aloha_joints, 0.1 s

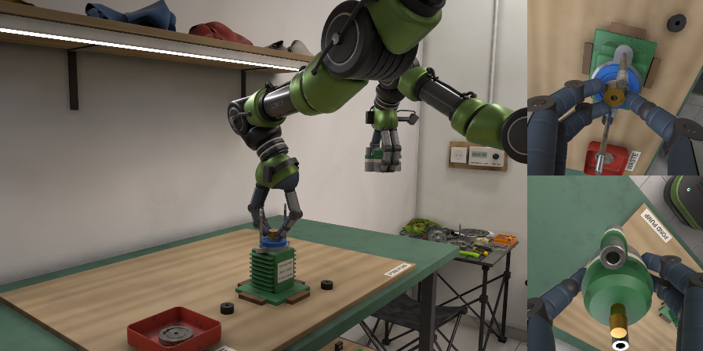R joints 13 18 102 -18 -84 -155, 593 -372 249, 0 0 -100, -75 66 0, 49, tips 0 -33 145, 12 34 146, -12 33 147. L joints -19 50 30 16 -112 27, 639 5 142, 8 0 -100, -99 -12 -8, 17, tips 0 18 144, 12 -20 146, -12 -11 144. Torso joints 759. Base. Camera 60 715 366, 64 -76 -12, -76 -65 0
[-0.330, 0.872, 0.526, 0.278, -1.951, 0.476, 0.13, 0.000, 0.018, 0.144, 0.012, -0.020, 0.146, -0.012, -0.011, 0.144, 0.223, 0.311, 1.782, -0.315, -1.458, -2.711, 0.39, 0.000, -0.033, 0.145, 0.012, 0.034, 0.146, -0.012, 0.033, 0.147, 0.759, 0.000, 0.000, 0.000]

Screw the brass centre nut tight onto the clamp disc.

[-0.331, 0.867, 0.535, 0.280, -1.952, 0.477, 0.25, 0.000, 0.025, 0.145, 0.012, -0.023, 0.146, -0.012, -0.026, 0.146, 0.223, 0.311, 1.786, -0.315, -1.461, -2.711, 0.27, 0.000, -0.013, 0.140, 0.012, 0.014, 0.142, -0.012, 0.016, 0.143, 0.759, 0.000, 0.000, 0.000]
